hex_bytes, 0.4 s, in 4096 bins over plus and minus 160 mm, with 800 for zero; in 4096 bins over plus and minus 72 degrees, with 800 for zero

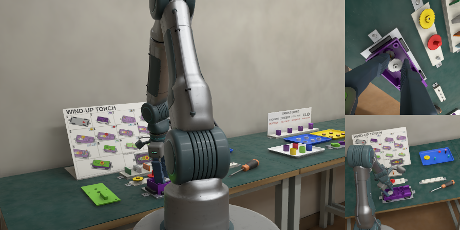R -39 394 1182, 7 97 23, 28 -24 93, 32. Base. Camera 1245, 0 15 99, 100 2 0

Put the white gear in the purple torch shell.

8027F682B800800800B44800800800
